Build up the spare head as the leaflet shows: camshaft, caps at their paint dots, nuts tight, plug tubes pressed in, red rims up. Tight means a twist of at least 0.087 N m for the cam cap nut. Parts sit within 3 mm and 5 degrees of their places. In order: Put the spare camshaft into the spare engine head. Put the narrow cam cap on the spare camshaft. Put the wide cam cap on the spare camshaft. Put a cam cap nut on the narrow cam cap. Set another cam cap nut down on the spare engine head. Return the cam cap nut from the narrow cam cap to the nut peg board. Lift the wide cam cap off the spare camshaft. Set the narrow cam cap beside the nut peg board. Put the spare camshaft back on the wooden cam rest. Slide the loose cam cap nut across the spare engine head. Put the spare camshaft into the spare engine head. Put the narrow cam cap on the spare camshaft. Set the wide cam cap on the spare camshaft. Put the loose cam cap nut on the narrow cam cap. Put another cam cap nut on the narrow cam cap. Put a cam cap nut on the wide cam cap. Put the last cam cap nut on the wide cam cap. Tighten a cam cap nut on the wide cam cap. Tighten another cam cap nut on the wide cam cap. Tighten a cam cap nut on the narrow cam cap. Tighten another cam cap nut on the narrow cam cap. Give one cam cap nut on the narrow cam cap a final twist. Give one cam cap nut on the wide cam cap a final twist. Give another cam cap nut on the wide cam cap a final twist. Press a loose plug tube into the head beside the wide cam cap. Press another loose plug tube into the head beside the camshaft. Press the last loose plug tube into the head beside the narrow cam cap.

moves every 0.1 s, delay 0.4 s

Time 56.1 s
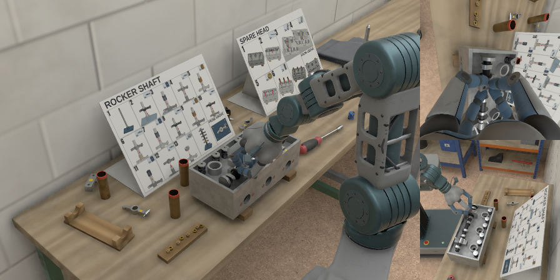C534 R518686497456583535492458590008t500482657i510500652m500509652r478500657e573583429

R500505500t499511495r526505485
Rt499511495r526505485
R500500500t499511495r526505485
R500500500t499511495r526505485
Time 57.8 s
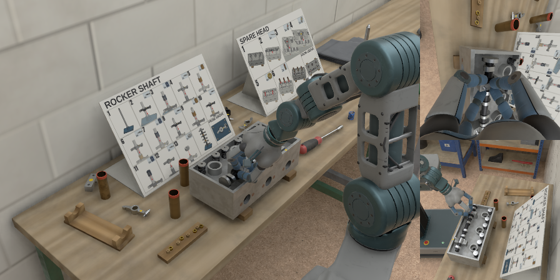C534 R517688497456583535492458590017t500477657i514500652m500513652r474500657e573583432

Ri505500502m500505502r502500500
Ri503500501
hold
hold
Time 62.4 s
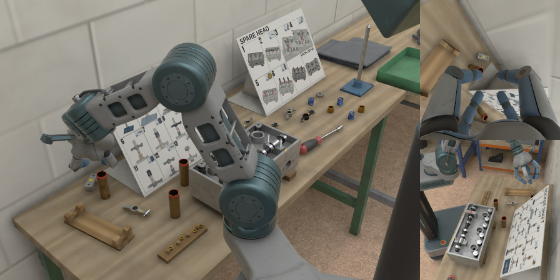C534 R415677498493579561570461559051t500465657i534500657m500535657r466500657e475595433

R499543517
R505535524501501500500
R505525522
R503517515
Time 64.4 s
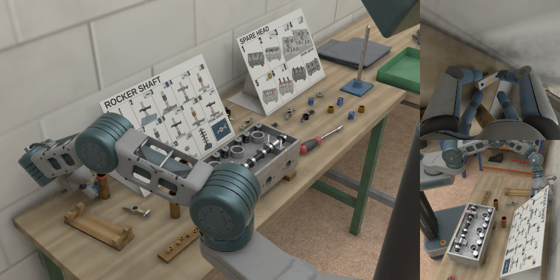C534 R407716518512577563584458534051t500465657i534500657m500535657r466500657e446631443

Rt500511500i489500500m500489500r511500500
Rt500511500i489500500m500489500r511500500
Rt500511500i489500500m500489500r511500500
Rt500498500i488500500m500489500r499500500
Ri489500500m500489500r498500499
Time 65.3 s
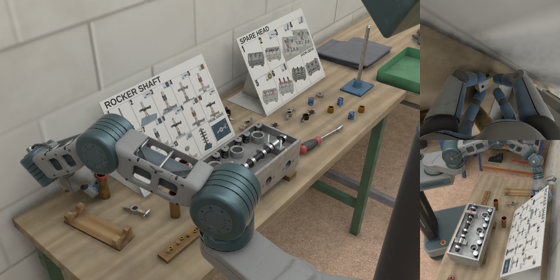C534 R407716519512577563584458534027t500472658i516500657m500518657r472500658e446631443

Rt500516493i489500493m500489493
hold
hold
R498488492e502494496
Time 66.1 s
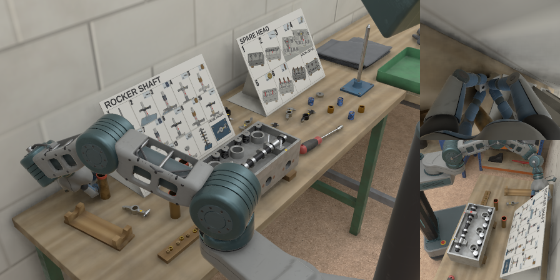C534 R406713516512577563584458535014t500478657i509500652m500510652r474500658e446630443

R519451484498497499500
R539461490498494499500
R553472490498492499500
R560480488498491499500
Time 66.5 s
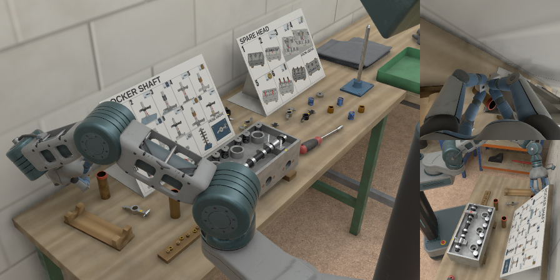C534 R406696506511577563584458536014t500478657i509500652m500510652r474500658e450616435

R561483488497490499500r528501486
R562486490497490499500e571471499
R563487492497490499500
R563489494498489498500r528501486
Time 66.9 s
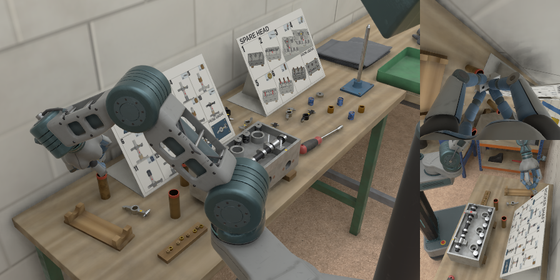C534 R429682501503578562578459547013t500478657i509500652m500510652r474500658e473596434

R563490495498487498500r528501486
R563492497498487499500t500514494r528502486
R565493500499487499500r528502486
R564495503499486499500r528502485e576498488
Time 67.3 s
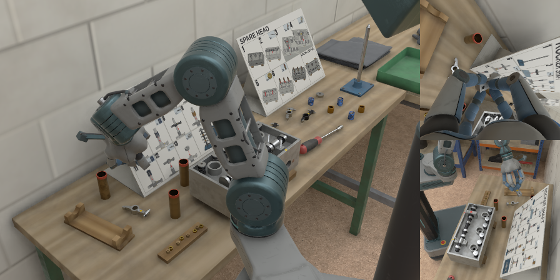C534 R452677499496579561570459559013t500478657i509500652m500510652r474500658e504585434

R563496505500485499500r528502485e572500485
R565497509501484500500r528502485e562500478
R562498512501484500500r528502485
R561498516501485500500r528502485
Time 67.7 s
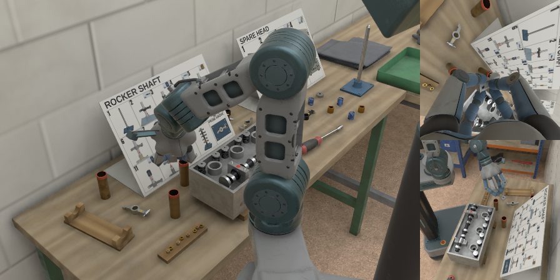C534 R478674499484580558556458572014t500477657i509500652m500510652r474500658e537582430

R560499521502486500500r528502485
R559500525503486500500r528502485
R557500529503487501500r528502485
R556501532503487501500r528502485e514505527
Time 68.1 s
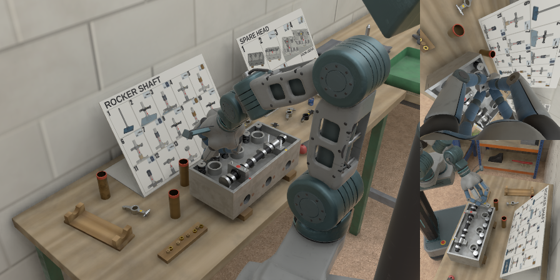C534 R507673506471579554535456583014t500477657i509500652m500510652r474500658e558582420

R554502534504488501500r528503485e519508535
R549503533504489501500r528503485
R543505527504490500500r528503485
R528510517503494500500r528503485
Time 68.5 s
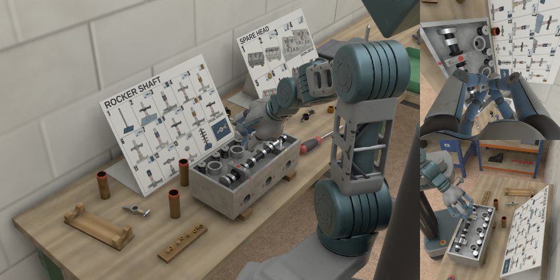C534 R531673519460576551519453586014t500477657i509500652m500510652r474500658e564583426

R511513508r528503485
R502509503501500500500r528503485
Rr528503485
Rr528503485
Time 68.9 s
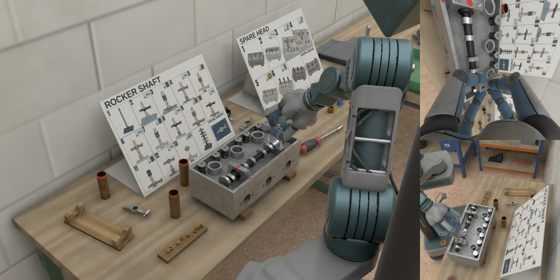C534 R545676528453574549509449586014t500477657i509500652m500510652r474500658e573588439

Rr528503485
R500500499r528503485
Rt499514494r528503485
R500501500t499514494r528504485
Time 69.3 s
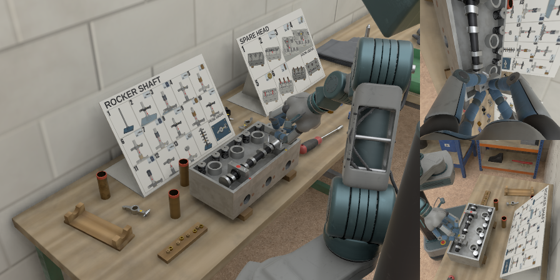C534 R546678529453573549509449585014t500477657i509500652m500510652r474500658e574589441

R499503500500500499500r528504485
R499505500r528504485
R499504500499500499500r528504485
R500504500r528504485
R500503500r528504485
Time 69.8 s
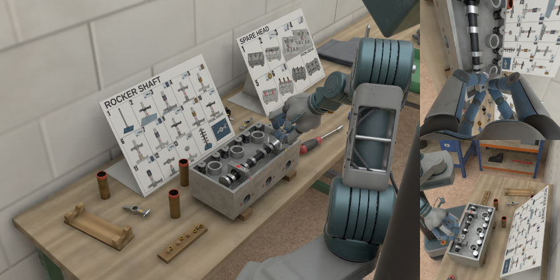C534 R546678529453573549509449585014t500477657i509500652m500510652r474500658e574589441

R500503500r528504485
R500503500r529504485
R500504500t499514494r529504485
R500505500t499514494r529504485
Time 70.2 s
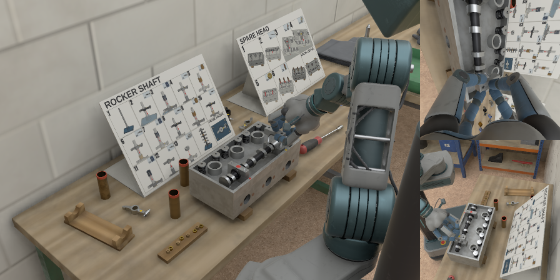C534 R546680529454574549509449586014t500477657i509500652m500510652r474500658e574589442

R500505500t499514494r529504485
R500505500t499514493r529505485
R500505500t499514493r529505485
R500505500t499514493r529505485
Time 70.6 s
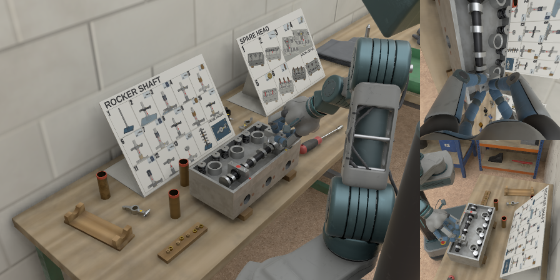C534 R546682529454574549508449586014t500477657i509500652m500510652r474500658e574590443

R500506499t499514494r529505485
R500506499t499514494r529505485
R500505500t499514494r529505485
R500505500t499514494r529505485
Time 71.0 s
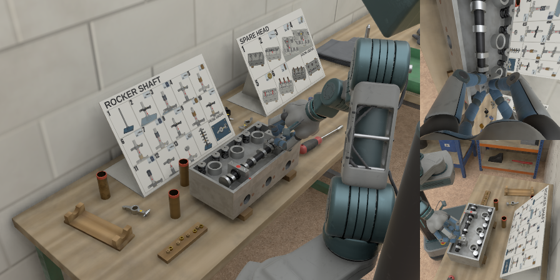C534 R546685529454574549509449586014t500478657i509500652m500510652r474500658e574591445

R500505500t499514494r529505485
Rt499514494r529505485
Rt499514494r529505485
Rt499514494r529505485
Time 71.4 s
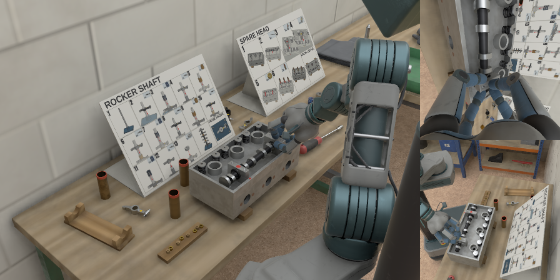C534 R546687529454574549508449586014t500477657i509500652m500510652r474500658e574591446

Rt499514494r529505485
Rt499510496i493500496m500493496r521503490
Rt500503499i498500499m500498499r506501498
R500502500t500499500i501500500m500501500r499500500
Rt500497500i503500500m500503500r497500500
Rt500495499i507500500m500506500r495500499
Rt500489500i516500503m500515503r491500499
Rt500489500i517500504m500516504r491500499
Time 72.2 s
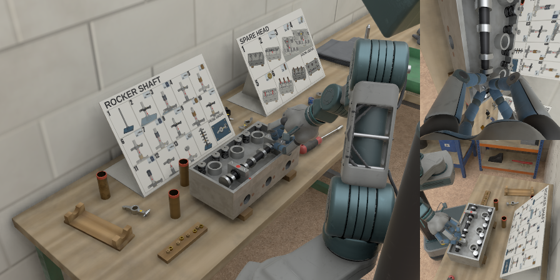C534 R546687529454574549508449586016t500476657i510500652m500512652r473500658e574592446

Rt500495501i515500504m500514504r498500500
Rm500509503
Rt500502500i505500502r503500500
Ri503500501m500503501r502500500
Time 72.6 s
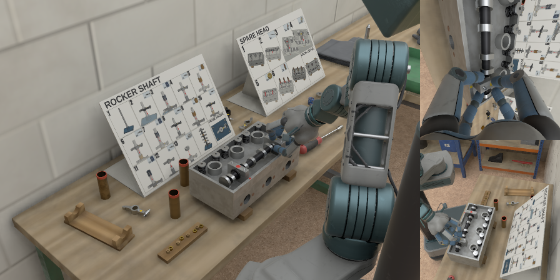C534 R546688529454574549509449586038t500466657i523500655m500524655r465500658e574592447

hold
Rt500501500
R500496500
R500484500
R497472497500498499500t500493500i508500500m500508500r493500500
R486465488501493493500t500489500i512500500m500512500r489500500
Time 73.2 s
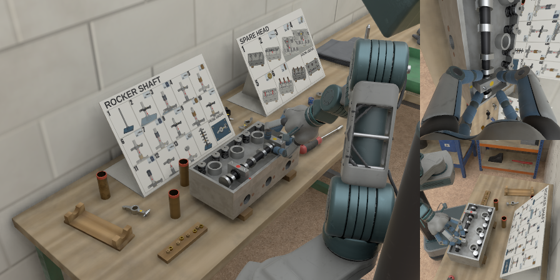C534 R546688529454574549509449586047t500466657i532500657m500533657r466500658e574592447

R474467477502487487500t500490500
R463476467502481482500
R457486461502478479500
R454493458504476478500e484493463
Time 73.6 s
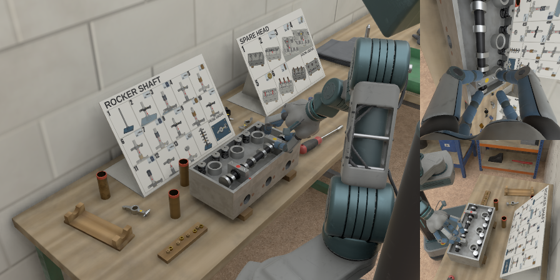C534 R544678527455576547503448586058t500461658i538500658m500538658r462500658e572588440

R453496457505475478500e491496466
R454499456507476479500
R454503457508476479500
R454507458506475479500
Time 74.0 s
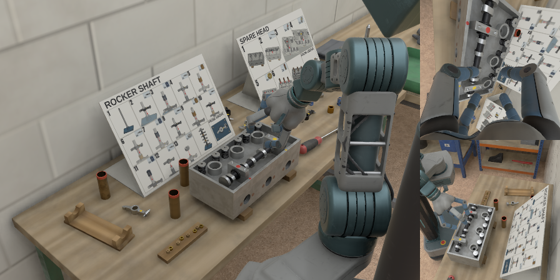C534 R530671513464584540468448579070t500456658i544500657m500544657r456500658e563582423

R455510458503475479500e497499514
R456515460498475481500
R457521460493475482500
R457528463487475484500
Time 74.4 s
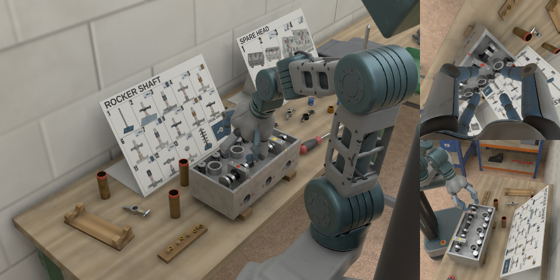C534 R511671494476589540428456555070t500456658i545500657m500545657r456500658e563582415

R460533466482476486500
R466538470481478489500
R471543475482481492500
R482547484488488496500e455515526
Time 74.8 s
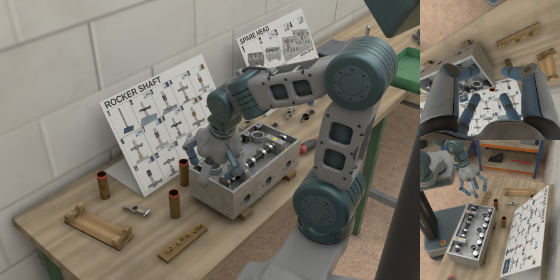C534 R493679476489595529405481524070t500456658i545500657m500545657r456500658e551582426

R492545493494495499500e467516520
R499535498498498501500e480513513
R499524500
R500512500
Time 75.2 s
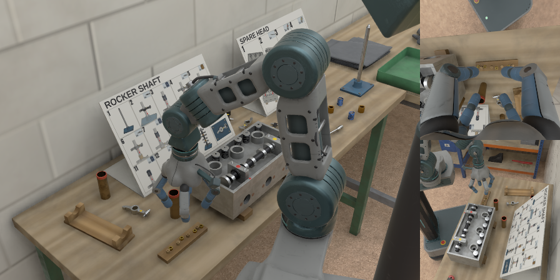C534 R479699463501600501400501495070t500456658i545500657m500545657r456500658e527586437

R501503500
hold
hold
R500508500
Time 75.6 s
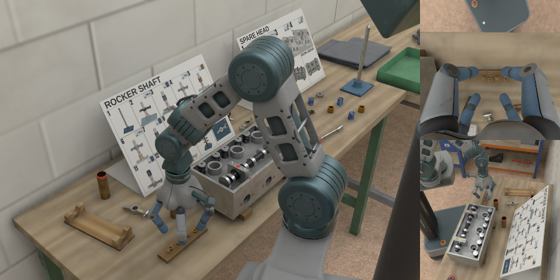C534 R479710462500600499400500493070t500456658i545500657m500545657r456500658e520590441

R499515500
R499517500
R500515500501501500500
R501514500
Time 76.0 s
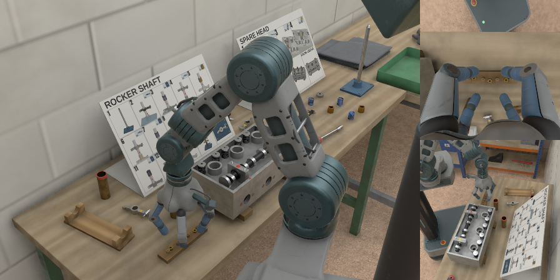C534 R479711462500600499400500493070t500456658i545500657m500545657r456500658e520590442

R500512500500500500500
R500507500
hold
R500501500
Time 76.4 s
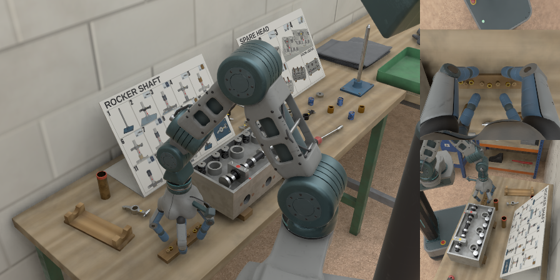C534 R479718462500600500400500494070t500456658i545500657m500545657r456500658e515593444

Rt500506500i494500500m500494500r506500500
Rt500512500i488500500m500488500r512500500
Rt500512500i488500500
Rt500512500i488500500m500488500r512500500
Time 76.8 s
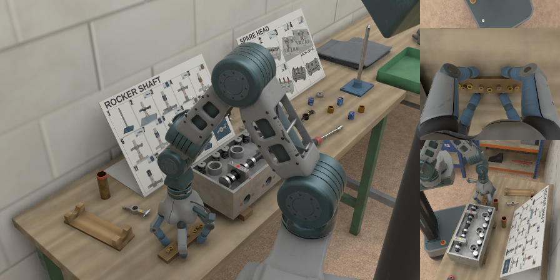C534 R479720462500600500400500494070t500456658i545500657m500544657r456500657e514594444

Rt500502499i497500499m500497499r503500499
Rt500505497i492500496m500491496r509500496
Rt500509496i486500494m500485494r515500494
R500501499t500510496i485500494m500484494r516500494
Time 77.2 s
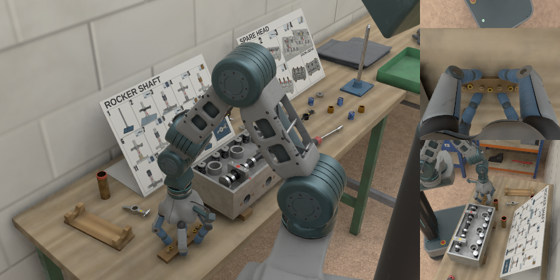C534 R479720462500600500400500494053t500465659i536500658m500537658r463500658e514594444

R498498497500499500500
R496495494500497500500m500486495
R494495492500496500500
R493497490500495500500
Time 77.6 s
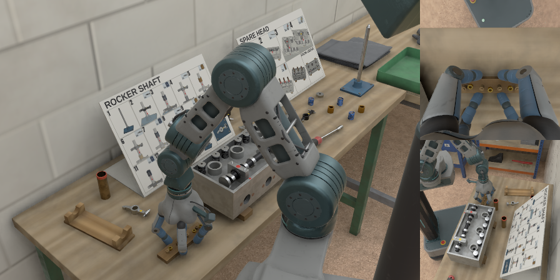C534 R479720462500600500400500494051t500466657i535500657m500535657r464500657e514594444

R492499488500495500500
R492499488500495499500
R493500489500495499500
R494500491499495500500
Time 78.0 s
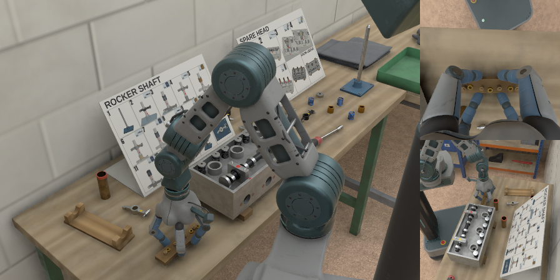C534 R477718459500600500401500488051t500466657i535500657m500535657r464500657e513593442

R496503494
R498505497500499500500
R499504499
hold
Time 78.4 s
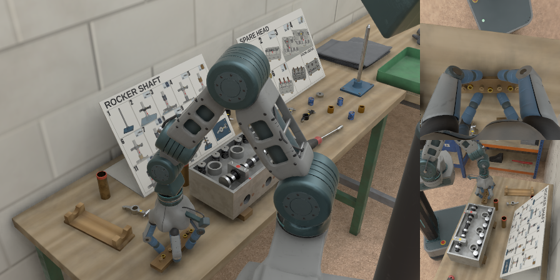C534 R474718454501600500402501480051t500466657i535500657m500535657r464500657e511593440

R500500500
hold
Rt500506498i490500497m499489496r512500496
Rt500502499i497500499m500496499r504500499
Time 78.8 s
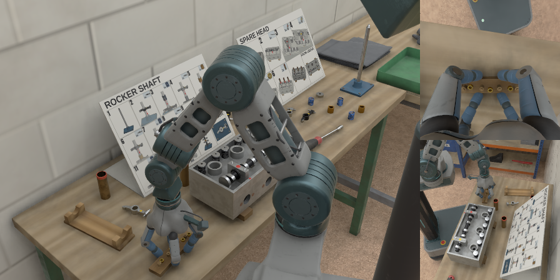C534 R473720453501600500402501480051t500466657i535500657m500535657r464500657e509594441

Rt500499500i501500500m500501500r499500500
Rt500497500i503500500m500503500r497500500
Rt500495500i505500500m500505500r495500500
Rt500494500i506500500m500506500r494500500
Rt500495500i505500500m500506500r495500500
Ri503500500m500503500r498500500
Rt500499500i501500500
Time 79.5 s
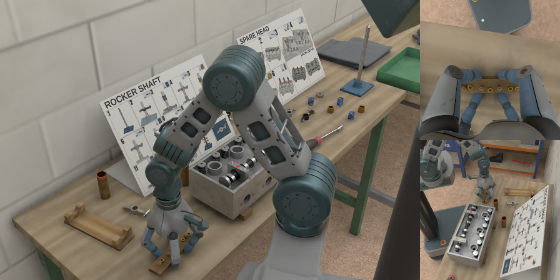C534 R473720453501600500402501480058t500462657i538500657m500539657r461500657e509594441

hold
hold
R500489500
R500477500
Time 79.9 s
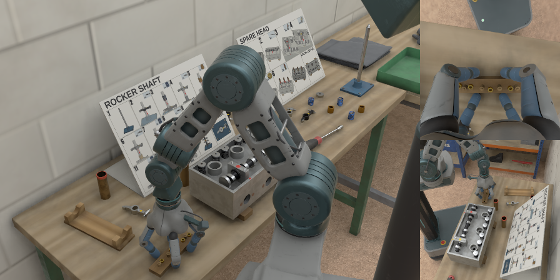C534 R473720453501600500402501480067t500457657i543500657m500543657r457500657e509594441

R501468500m500499500
R500466500
R500471500
R500480500
R499490500
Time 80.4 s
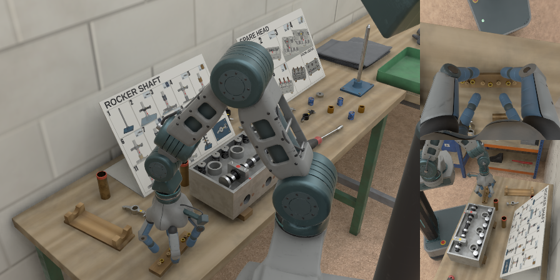C534 R473711453501600500402501480067t500457657i543500657m500543657r457500657e515590438

hold
hold
hold
hold
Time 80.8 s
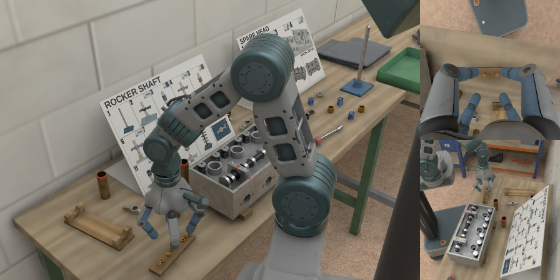C534 R473702453501600500402501480066t500457657i543500657m500543657r457500657e521586436

Rt500493503i512500503m500507503r488500503
Rt500480504i535500504m500524504r466500504
Rt500461502i565500491m500540502r435500491
Rt500462499i562500484m500541499r438500484
Rt500474497i548500479m500531496r452500478
Rt500485496i521500488
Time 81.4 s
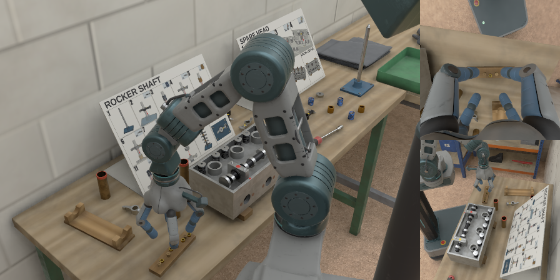C534 R473702453501600500402501480081t500449660i554500660m500550660r446500661e521587436

Rt500493498i512500491r487500490
Ri506500494
R500499499500501500500t500505500m500495500
R498494497500504500500t500512500m500489500
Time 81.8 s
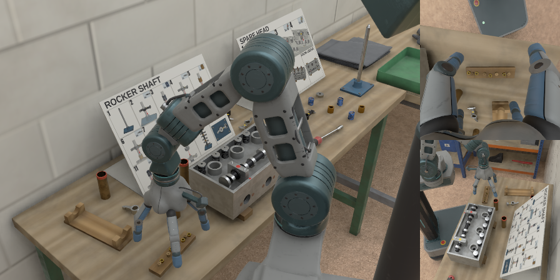C534 R473702453501600500402501480160t500411658i618500644m500591658r382500643e521587436

R496489495500507500500t500512500m500489500
R494492492500512500500t500511499m500490499
R492498490500515500500t500511500m500490500
R491504489500516500500t500512500m500489500
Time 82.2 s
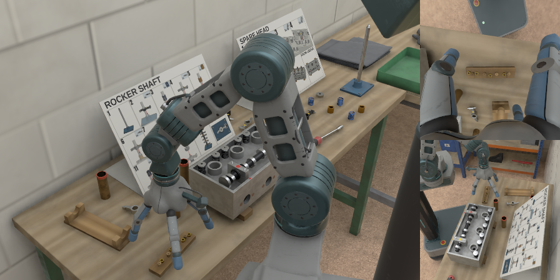C534 R473702453501600500402501481160t500411658i623500639m500590658r376500638e522586436

R491509490500516500500t500512500m500489500
R492516490500515500500t500512500m500489500
R493522491500513501500t500512500m500489500e483509502
R495525494500510501500t500512500m500489500e483510503
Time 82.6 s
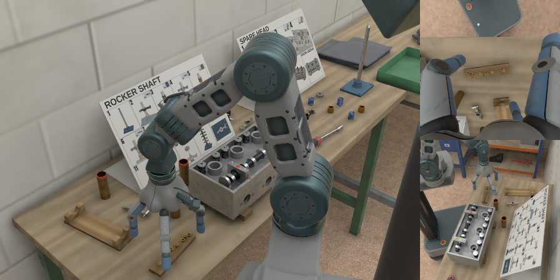C534 R470699450501600500400501500132t500426657i624500638m500577658r376500638e521586435

R497525497500506501500t500512500m500489500e482510504
R498524498t500512498m500489499e482509504
R499520499t500512489m500488500e486510504
R501511500t500512481m500488497
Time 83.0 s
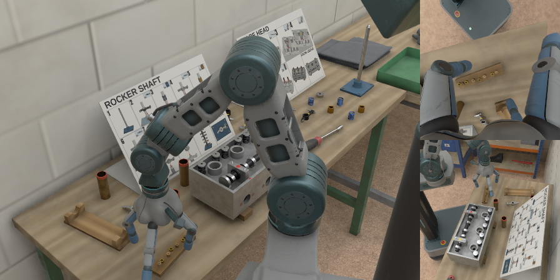C534 R467707445501600500402501521104t500441658i624500638m500564658r376500638e513589435

Rt500513474m500488488
R500500500500500500500t500511480m500488480
Rt500510489m500487473
Rt500509497m500489480
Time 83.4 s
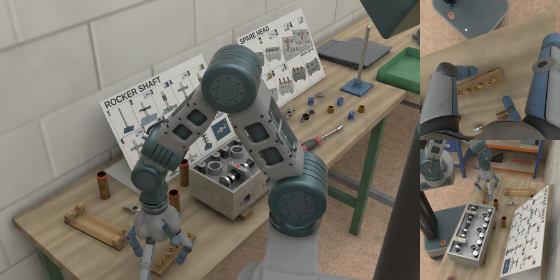C534 R466717445500600500403500524075t500457651i624500638m500551658r376500638e507592436

Rt500511499m500490488
Rt500505499m500491495
Rt500505499
Rt500502500m500494499
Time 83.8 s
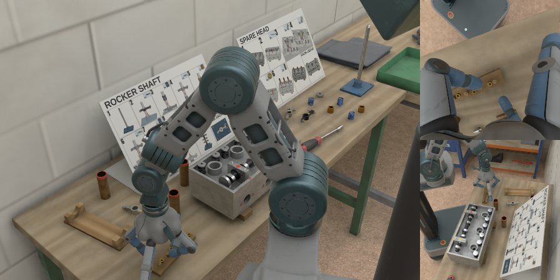C534 R466717445500600500403500524044t500472628i624500638m500535635r376500638e507593436

Rm500495500
Rm500495500
Rt500501499m500499499
Rt500502499i498500502m500498498r502500502
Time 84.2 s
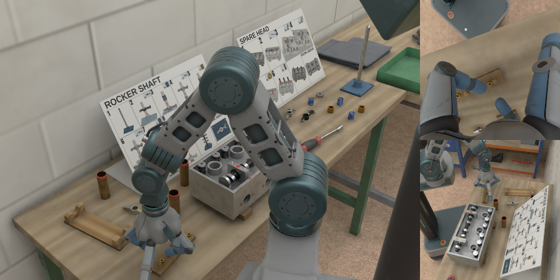C534 R466717445500600500403500524026t500480627i624500638m500525627r376500638e507592436

Rt500500501i500500499m500498500r500500499
Rt500499501
Rr499500499
R500502500500501500500m500500501
